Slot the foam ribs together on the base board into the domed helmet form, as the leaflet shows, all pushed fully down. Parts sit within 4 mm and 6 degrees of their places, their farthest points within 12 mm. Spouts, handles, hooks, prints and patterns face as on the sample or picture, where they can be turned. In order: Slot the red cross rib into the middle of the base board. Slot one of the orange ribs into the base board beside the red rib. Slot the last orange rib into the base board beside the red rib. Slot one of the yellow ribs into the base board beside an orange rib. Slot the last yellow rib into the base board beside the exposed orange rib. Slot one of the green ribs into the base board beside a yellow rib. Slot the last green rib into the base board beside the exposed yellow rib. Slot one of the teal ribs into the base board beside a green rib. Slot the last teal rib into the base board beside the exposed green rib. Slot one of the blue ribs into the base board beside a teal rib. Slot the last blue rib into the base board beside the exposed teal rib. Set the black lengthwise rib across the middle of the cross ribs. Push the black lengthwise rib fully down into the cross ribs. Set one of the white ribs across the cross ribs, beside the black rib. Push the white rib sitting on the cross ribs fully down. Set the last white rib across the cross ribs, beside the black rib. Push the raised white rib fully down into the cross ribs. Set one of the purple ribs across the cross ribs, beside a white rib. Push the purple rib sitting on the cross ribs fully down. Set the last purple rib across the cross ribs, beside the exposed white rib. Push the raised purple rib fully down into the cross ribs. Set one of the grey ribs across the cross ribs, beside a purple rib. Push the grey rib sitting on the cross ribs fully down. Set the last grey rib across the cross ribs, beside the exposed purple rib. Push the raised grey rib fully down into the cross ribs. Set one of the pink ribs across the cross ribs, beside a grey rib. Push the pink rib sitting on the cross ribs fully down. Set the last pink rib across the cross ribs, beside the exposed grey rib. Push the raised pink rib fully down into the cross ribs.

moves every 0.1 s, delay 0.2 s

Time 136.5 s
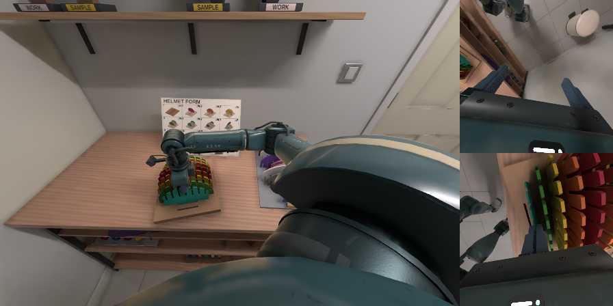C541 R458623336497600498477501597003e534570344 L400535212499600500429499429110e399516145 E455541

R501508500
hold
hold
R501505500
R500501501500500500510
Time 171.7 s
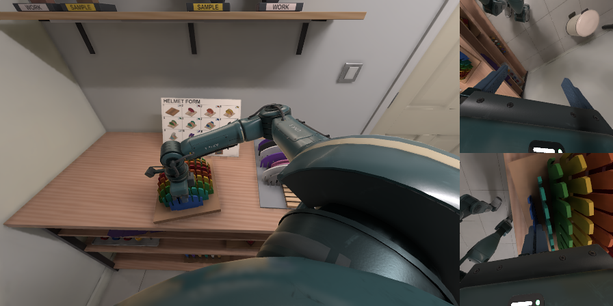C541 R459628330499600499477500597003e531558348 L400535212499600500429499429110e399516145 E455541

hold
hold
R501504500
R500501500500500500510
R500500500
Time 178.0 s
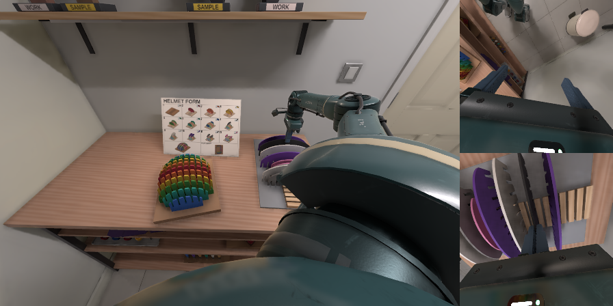C541 R570620411498600499504501600003e578547338 L400535212499600500429499429110e399516145 E455541

R500493500
R499485500
R495476500
R489470500
R478465501
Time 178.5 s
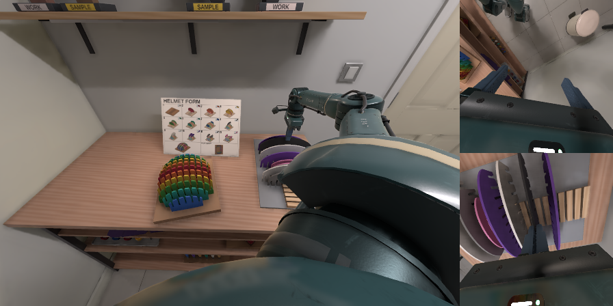C541 R569614411499600500504501600003e579546337 L400535212499600500429499429110e399516145 E455541

R468462502500501500500
R463461502
R462462501
R462466499
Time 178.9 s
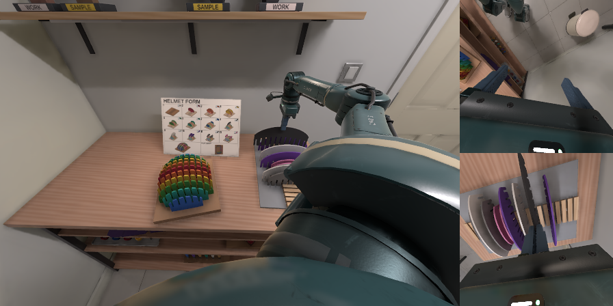C541 R555596411499600500505500600003e578543338 L400535212499600500429499429110e399516145 E455541

R461471495499499501500
R463480491500494501500
R467488488500488500500
R469494486500484500500
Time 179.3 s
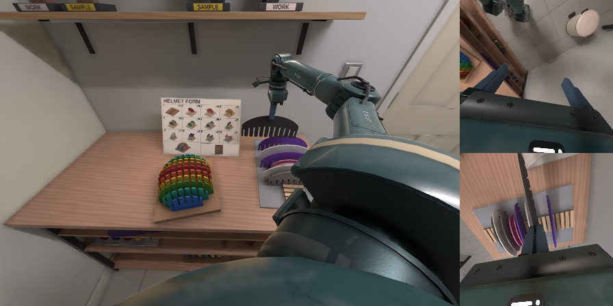C541 R541585409499600500501500600003e573541341 L400535212499600500429499429110e399516145 E455541

R469498485499482501500
R470499484499481501500
R470499483500481500500
R470499483500482500500e495497501
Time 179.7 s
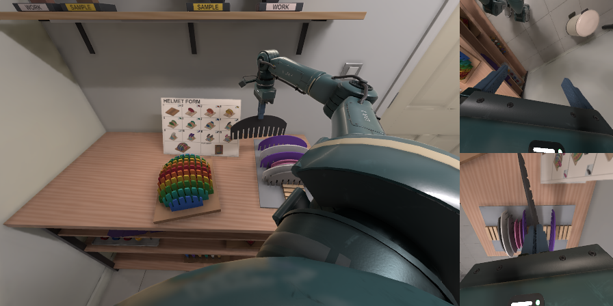C541 R528583402498600499475500597003e572541341 L400535212499600500429499429110e399516145 E455541

R470499484500482500500e493495503
R469498484500482501500
R470499484500482501500
R470499484499482500500
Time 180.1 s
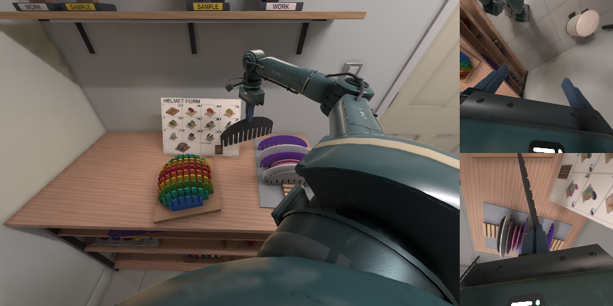C541 R515582395499600500450500587003e569539343 L400535212499600500429500429110e399516145 E455541

R470499483499482500500
R470499483500482500500
R470498484500481500500
R470498484500481500500
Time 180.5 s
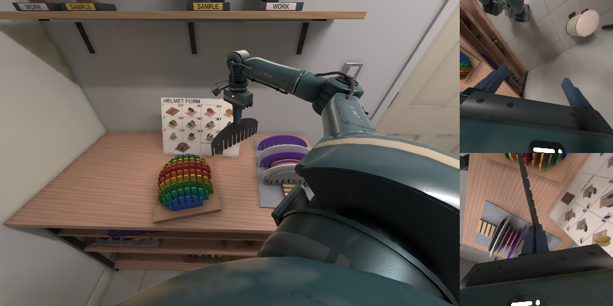C541 R503582388499600499429500570003e564539345 L400535212499600500429499429110e399515145 E455541

R470499484500482501500
R469499483500482501500
R470499483500482500500
R470499483500482500500
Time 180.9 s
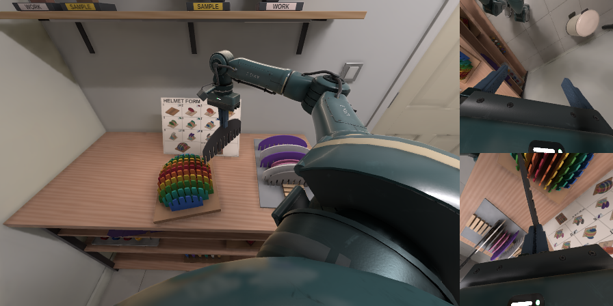C541 R490581381499600499412499548003e557539347 L400535212499600500429499429110e399516145 E455541

R470499484500482500500
R470499484500481500500
R470498484500481500500
R470498483500482501500
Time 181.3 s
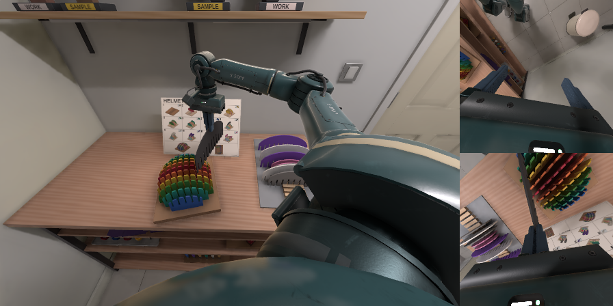C541 R477581373500600499403500523003e548539349 L400535212499600500429499429110e399516145 E455541

R470498483500482501500
R470499483500482500500
R470499484500483500500
R471501484500485500500e474496499
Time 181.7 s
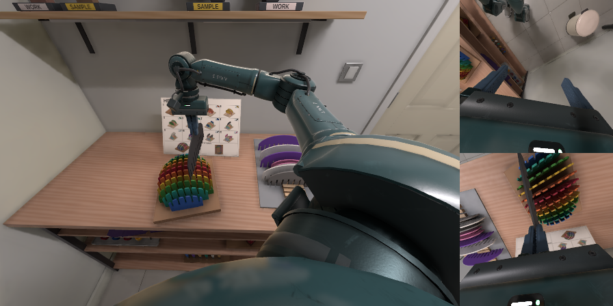C541 R465580366499600499400499495003e538538349 L400535212499600500429499429110e399516145 E455541

R473504485500488500500
R481507490500493500500
R489510495
R496508498
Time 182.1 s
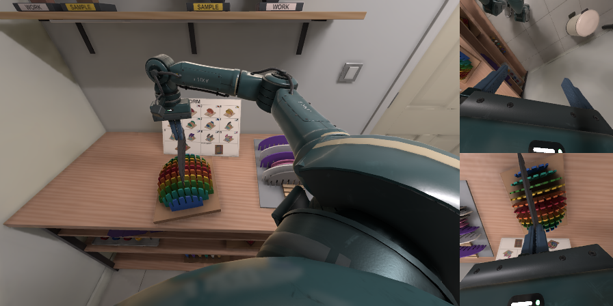C541 R453583360500600499403500477003e528538349 L400535212499600500429499429110e399516145 E455541

R499505499
hold
hold
hold
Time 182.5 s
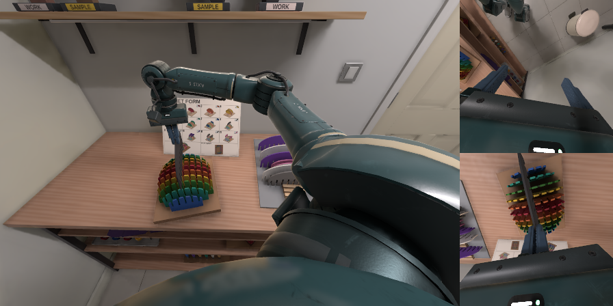C541 R453584359500600499403499478003e527539349 L400535212499600500429499429110e399516145 E455541

R501505499501500500500
R500509498
R500510498
R500509499
R500512500
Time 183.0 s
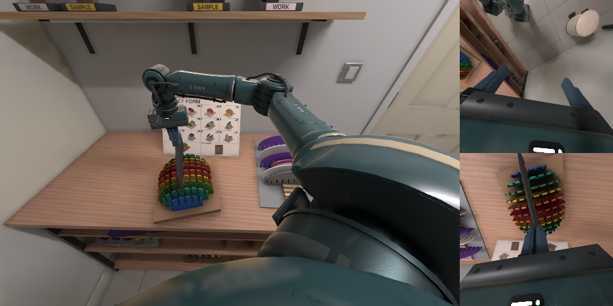C541 R453588359500600500403500478003e528540349 L400535212499600500429500429110e399516145 E455541

R500516500
R500523500
R501529500
R501529501
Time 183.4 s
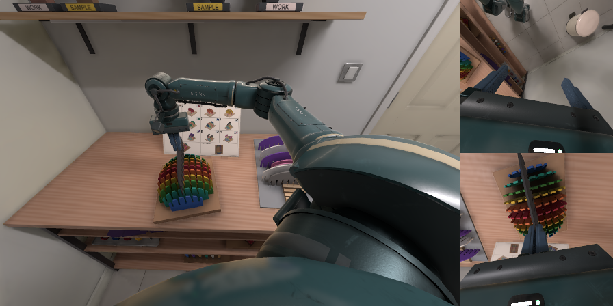C541 R452594359499600500403499478003e528543349 L400535212499600500429500429110e399516146 E455541

R501527500
R501526500
R500525500501500499500
R500523500
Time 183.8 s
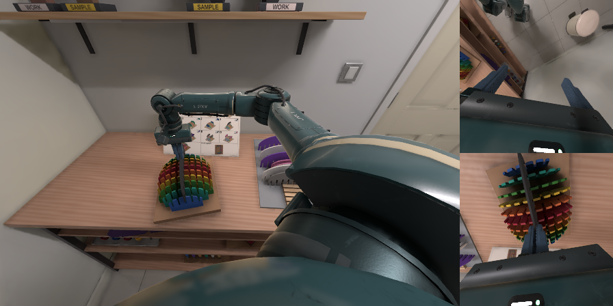C541 R453604359499600500402499478003e528547349 L400535212499600500429500429110e399516145 E455541

R501519501
R501512501
R501506501
R501502500500500500500
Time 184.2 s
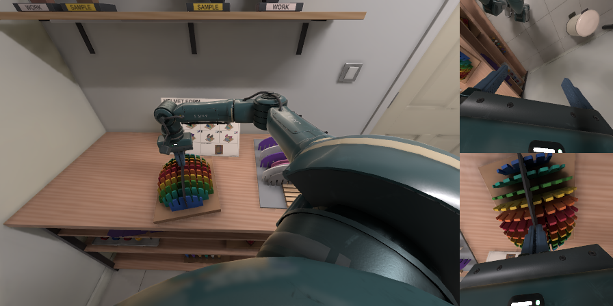C541 R452611359500600500403500478003e528550348 L400535212499600500429500429110e399516145 E455541

hold
hold
R500501501500500499510
hold
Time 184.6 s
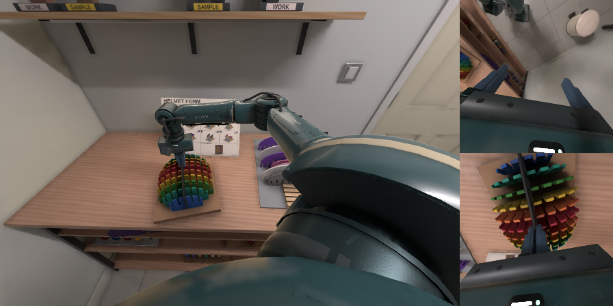C541 R453612359499600500403499478003e528550348 L400535212499600500429500429110e399516145 E455541

hold
hold
R500497500
R500488500
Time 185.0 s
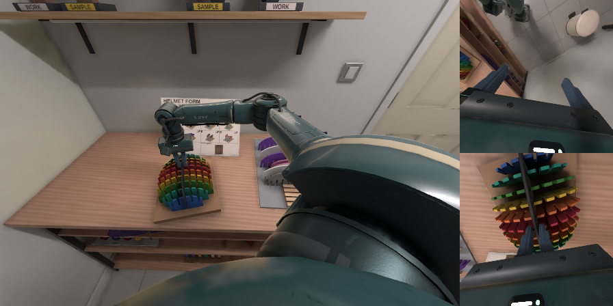C541 R453612359500600500403500478013e527551348 L400535212499600500429499429110e399516145 E455541

R501479500
R505482501
R509492502
R508503502
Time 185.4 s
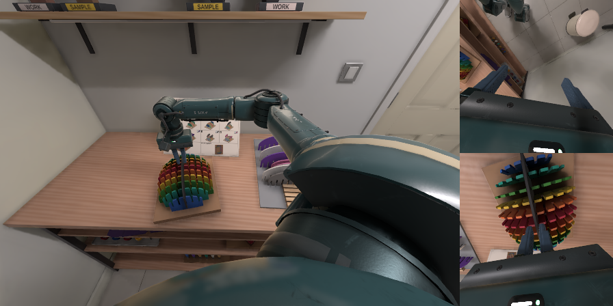C541 R454606359500600501403500478013e529548349 L400535212499600500429500429110e399516145 E455541

R504510501
R500515500
R499517500
R500518500
